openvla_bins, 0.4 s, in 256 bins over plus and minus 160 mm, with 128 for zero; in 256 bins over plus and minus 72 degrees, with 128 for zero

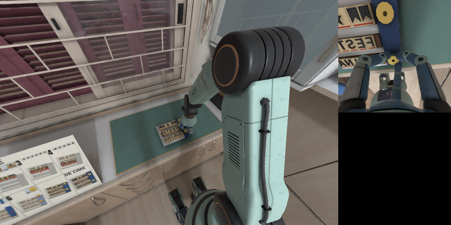R 113 111 737, 0 66 75, 97 18 -15, 18, tips 0 -18 146, 13 5 144, -10 16 145. Base. Camera 685, 0 -66 -75

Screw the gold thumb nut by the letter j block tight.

128 128 128 128 152 155 2 128 127 129 127 130 129 128 128 128 128 128 128
